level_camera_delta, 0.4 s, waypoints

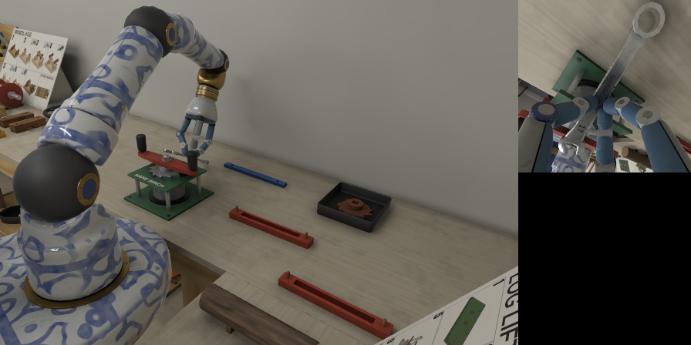R -166 434 954, -22 86 -46, 91 1 -42, 5, tips 0 -18 146, 7 3 146, -5 3 146. Base. Camera 517, 1 46 89, 100 -3 0

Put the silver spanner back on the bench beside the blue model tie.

R525514580542503492496t500510496i487493492m514492491 B500500500
